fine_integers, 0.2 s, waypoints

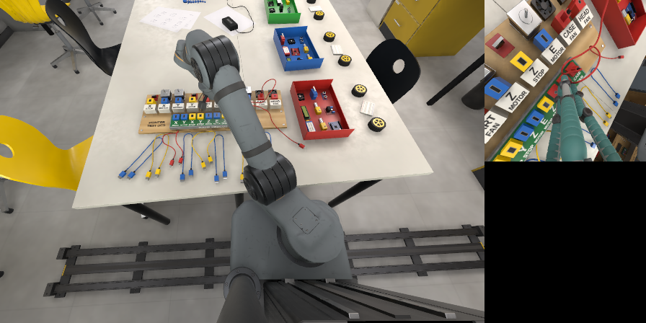R 573 186 64, 3 -51 -86, 4 -86 51, 14. Base. Head 0 63. Camera 1 168 700, 45 0 -89, 0 -100 0
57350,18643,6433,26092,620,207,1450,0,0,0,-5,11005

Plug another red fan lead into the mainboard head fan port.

57250,18693,5383,26217,636,92,31,0,15,0,-10,11005
